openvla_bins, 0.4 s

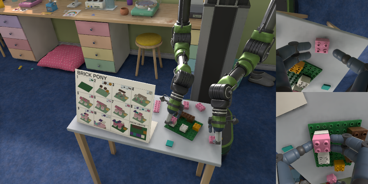R 180 149 1066, 4 76 65, 59 -54 59, 30, tips 0 -24 129, 12 23 130, -12 23 130. L 359 216 986, 5 76 65, -13 65 -75, 43, tips 0 31 130, 12 -29 131, -12 -29 131. Base. Camera 848, -5 -76 -65

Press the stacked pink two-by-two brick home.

126 114 116 127 129 127 44 128 133 126 128 124 127 128 124 127 128 138 137 128 128 128 64 128 124 128 128 132 128 128 132 128 128 128 128
